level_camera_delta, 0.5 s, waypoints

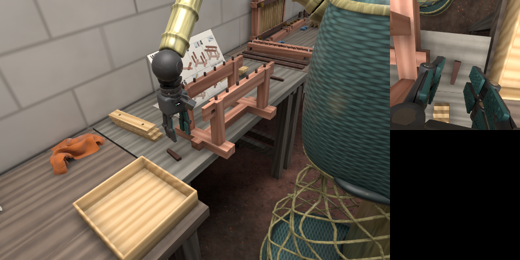R -107 504 699, -1 100 2, -81 1 -59, 43. Base. Camera 1438, -6 59 81, 100 10 0

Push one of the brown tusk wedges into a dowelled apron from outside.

R493615492498493499500 B500500500
